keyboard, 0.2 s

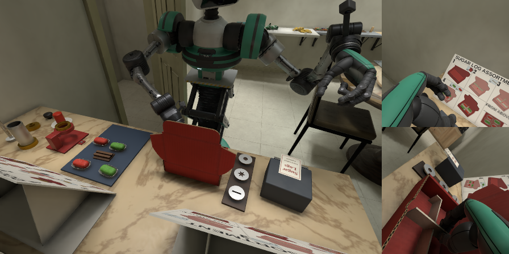R 10 466 418, 1 96 -28, 90 -12 -41, 0, tips 15 39 124, 23 52 126, 7 54 125, -10 43 56, -22 42 51. L 339 200 384, -68 61 -40, -50 1 86, 34, tips 15 -22 124, 24 -71 126, 6 -71 125, -10 -40 66, -21 -39 60. Base. Camera 512, 0 61 80, 100 0 0

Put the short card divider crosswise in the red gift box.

R> f7
